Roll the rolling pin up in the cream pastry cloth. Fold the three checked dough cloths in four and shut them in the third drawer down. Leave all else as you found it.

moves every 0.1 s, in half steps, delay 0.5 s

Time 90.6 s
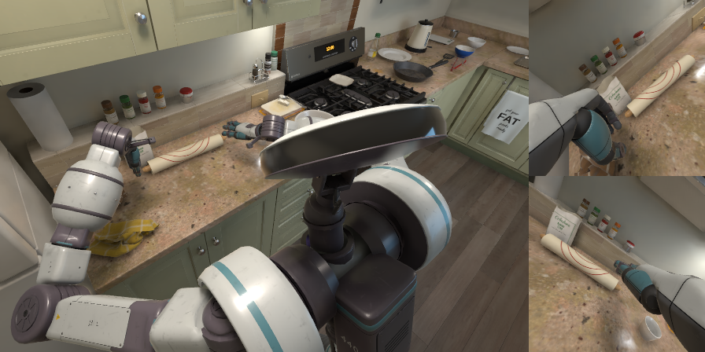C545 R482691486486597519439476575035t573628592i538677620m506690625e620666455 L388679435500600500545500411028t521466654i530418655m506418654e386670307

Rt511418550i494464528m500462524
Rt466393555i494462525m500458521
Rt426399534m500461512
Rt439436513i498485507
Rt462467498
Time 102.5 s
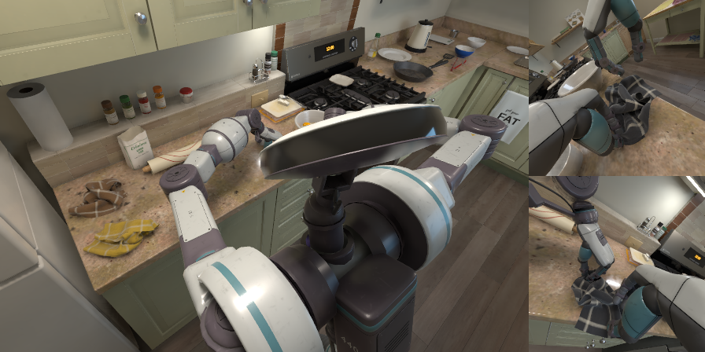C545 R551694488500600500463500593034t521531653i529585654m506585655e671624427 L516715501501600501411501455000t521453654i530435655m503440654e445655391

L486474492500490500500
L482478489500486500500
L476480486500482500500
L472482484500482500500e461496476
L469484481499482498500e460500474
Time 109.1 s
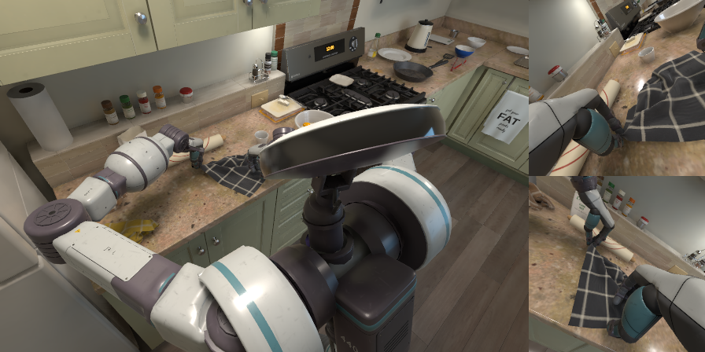C545 R497700457500600500440500580034t521531653i529585654m506585655e626666452 L432707472500600501487500401000t520453653i530435655m503440654e388639340

hold
hold
hold
R497500499500502500500
R493502495500508500500
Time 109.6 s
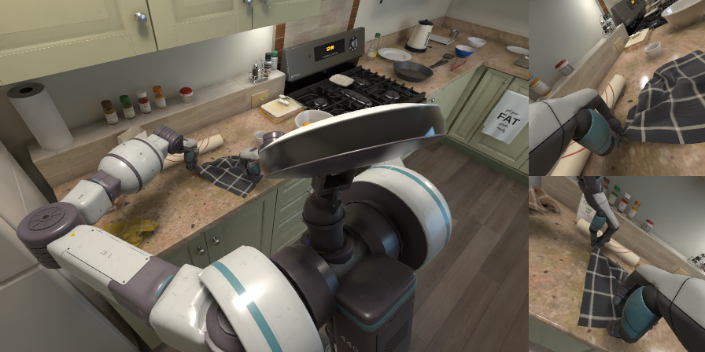C545 R491701453500600500440501580034t521531653i529585654m506585655e619670454 L427707471499600500490500400000t520453653i530435655m503440654e387639338

R488504491500512500500
R486508487500516500500
R486510487500520500500
R485514486502522499500
R486518487502522499500
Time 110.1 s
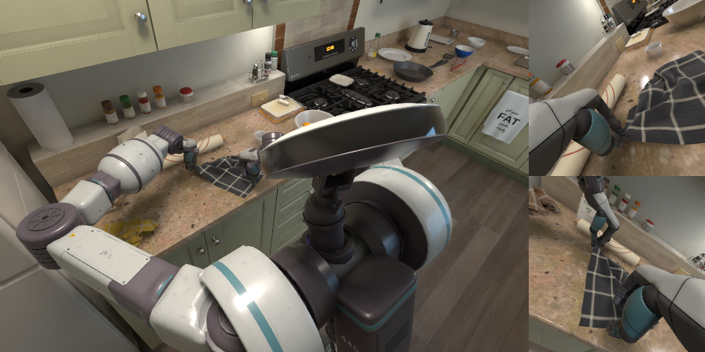C545 R490701452500600500441500581034t521531653i529585654m506585655e618671454 L427707471499600500491500400000t520453653i530435655m503440654e387639338

R487520489502522499500e461522499
R489522493500520500500e467518498
R492522493500518500500
R494528494500516500500
R496526498502512499500
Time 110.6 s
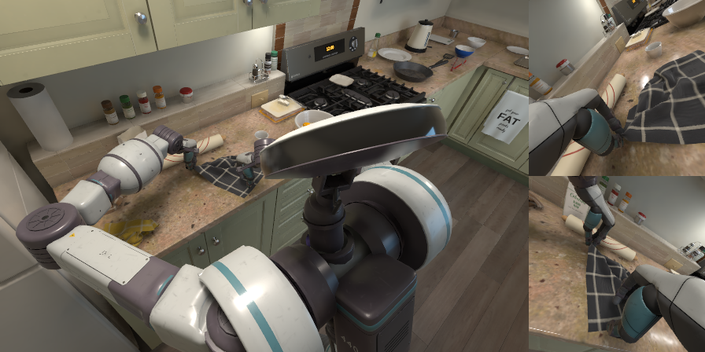C545 R486704449500600500457500590034t521531653i529585654m506585655e607678454 L427707471499600500491500400000t520453653i530435655m503440654e387639338

R496524498501508497500
R499518498500506500500
R500512500
hold
R500500500
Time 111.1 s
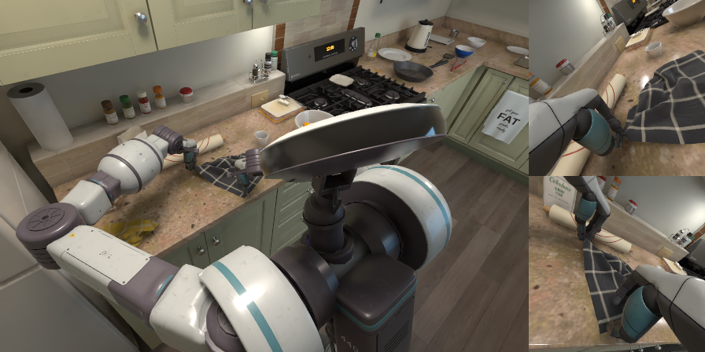C545 R484710447499600500472500596034t521531653i529585654m506585655e601683452 L427707471499600500491500400000t520453653i530435655m503440654e387639338

hold
hold
R500502500
R500504500
R500506500
R500506500
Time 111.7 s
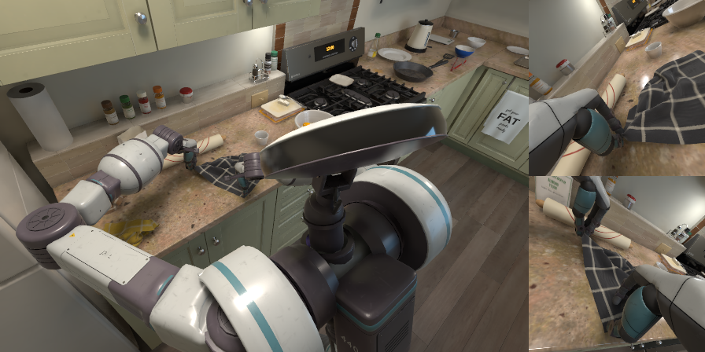C545 R484713447499600500475500597034t521531653i529585654m506585655e600685451 L427707471499600500491500400000t520453653i530435655m503440654e387639338

R500508500
R500508500
R500508500
hold
Rm499500500
Ri501501501
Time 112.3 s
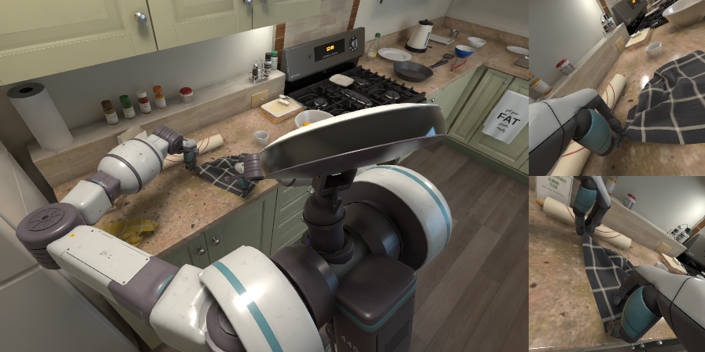C545 R484714447499600500475500597034t521531653i529585654m506585655e601685451 L427707471499600500491500400000t520453653i530435655m503440654e387639338

Rt500501500
hold
Rt500502500i500499500m500498500
Rt500505500i500495500m500495500
R500506500i500494500
Rt500506500m500495500
Rt500505500i500494500m500495500
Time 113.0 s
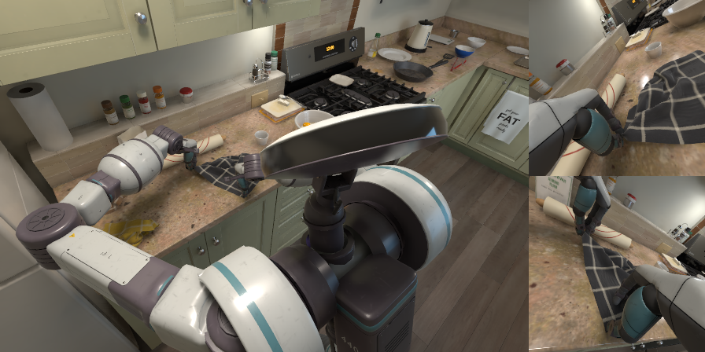C545 R484714447499600500475500597033t521531653i530584655m505585655e601685451 L427707470499600500491500400000t520453653i530435655m503440654e387639338

Rt500505500i500494500m500495500
Rt500506500i500494500m500494500
Rt500506500i500493500m500494500
Rt500506500i500493500m500494500
Rt500507499i500493499m500494499
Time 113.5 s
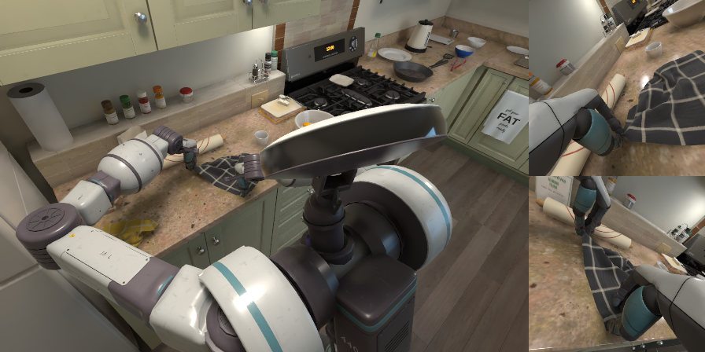C545 R484714447499600500475500597024t521535653i530579655m505579655e601685451 L427707470499600500491500400000t520453653i530435655m503440654e387639338

Rt500508499i500492499m500494500
Rt500507499i500493499m500495500
Ri500495500m500495500
Rt500507500i500495500m500494500
hold
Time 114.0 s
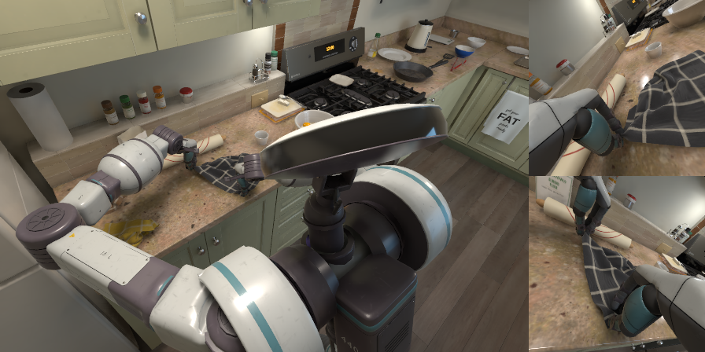C545 R484714447499600500475500597009t521541654i530571656m505570655e601685451 L427707470499600500491500400000t520453653i530435655m503440654e387639338

Rt500504499m501499500
Rt502518494i499488496m501493497
Rt503531488i498480492m501489495
Rt505541482i498475488m501486493
R500506500
